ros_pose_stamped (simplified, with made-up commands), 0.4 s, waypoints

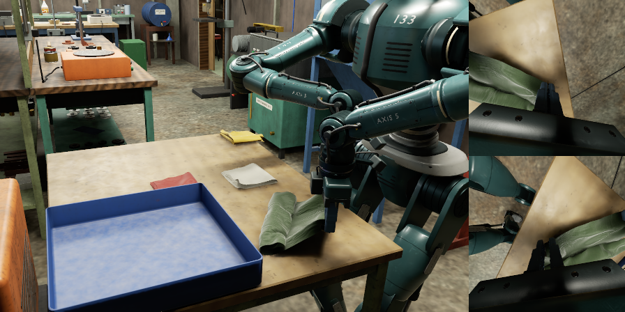R 257 57 71, 7 8 -99, 77 63 10, 11. L 370 176 69, -4 -4 -100, 52 85 -6, 2. Base. Camera 891 757 518, -43 -83 -37, -89 45 2
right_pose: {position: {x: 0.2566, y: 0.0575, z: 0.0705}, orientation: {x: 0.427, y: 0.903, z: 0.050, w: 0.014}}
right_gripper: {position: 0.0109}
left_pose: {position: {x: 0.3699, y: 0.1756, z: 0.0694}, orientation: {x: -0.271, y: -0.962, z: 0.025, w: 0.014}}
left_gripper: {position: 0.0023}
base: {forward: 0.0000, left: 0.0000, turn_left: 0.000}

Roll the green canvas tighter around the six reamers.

right_pose: {position: {x: 0.2738, y: 0.0404, z: 0.0984}, orientation: {x: 0.526, y: 0.844, z: 0.102, w: 0.015}}
right_gripper: {position: 0.0076}
left_pose: {position: {x: 0.3884, y: 0.1609, z: 0.0958}, orientation: {x: -0.156, y: -0.986, z: 0.050, w: 0.035}}
left_gripper: {position: 0.0032}
